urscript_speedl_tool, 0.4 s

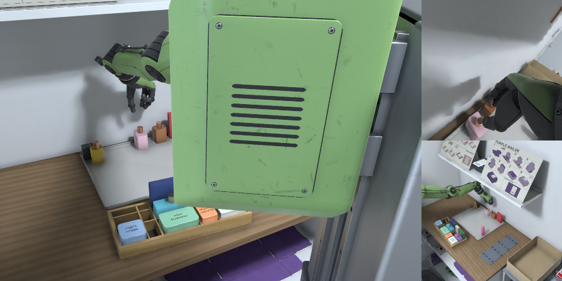R -223 507 1150, -14 99 10, 60 0 80, 30, tips 15 25 125, 23 69 126, 7 69 125, -10 40 66. Base. Camera 662, 1 48 88, 100 -2 0

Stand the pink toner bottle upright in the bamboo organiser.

speedl(in_tool([-0.016, 0.000, 0.087, 0.00, 0.00, 0.00]), a=5)
rq_move(177)
set_thumb([0.000, 0.000, 0.000])
set_index([0.000, 0.000, 0.000])
set_middle([0.000, 0.000, 0.000])
set_ring([0.000, 0.000, 0.000])
set_base([0.000, 0.000, 0.000])
